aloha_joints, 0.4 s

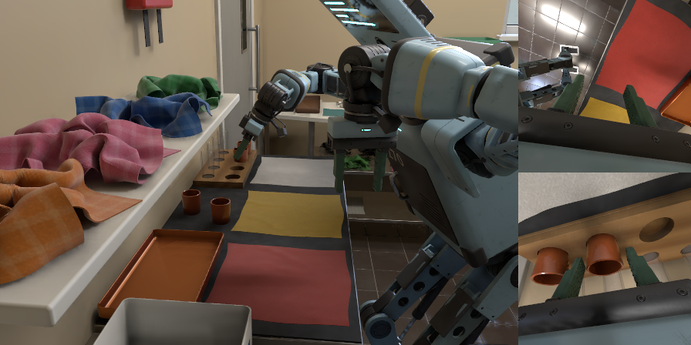R joints 126 78 -99 130 -119 78 -106, 477 -382 48, 48 -16 -86, 31 95 0, 61. L joints -7 114 63 131 120 -95 -34, 345 292 188, 0 1 -100, 100 -9 0, 59. Torso joints 386. Base. Camera 645 1041 498, -15 -93 -34, -99 16 -1
[-0.128, 1.994, 1.101, 2.278, 2.101, -1.658, -0.597, 0.54, 2.200, 1.368, -1.730, 2.274, -2.075, 1.361, -1.854, 0.55, 0.386, 0.000, 0.000, 0.000]

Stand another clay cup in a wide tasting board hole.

[-0.128, 1.994, 1.101, 2.278, 2.101, -1.658, -0.597, 0.54, 2.233, 1.386, -1.693, 2.313, -2.025, 1.414, -1.859, 0.55, 0.386, 0.000, 0.000, 0.000]
